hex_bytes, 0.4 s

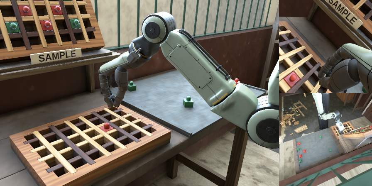R -68 303 681, -2 100 2, -85 -3 53, 0, tips 19 48 148, 31 62 150, 8 62 149, -14 50 73. Base. Camera 393, 1 37 93, 100 -3 0

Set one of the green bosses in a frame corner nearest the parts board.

3DA7067FC8258117B7BD68007538007FC8C57FB8008BC7FC8007F8837800800800
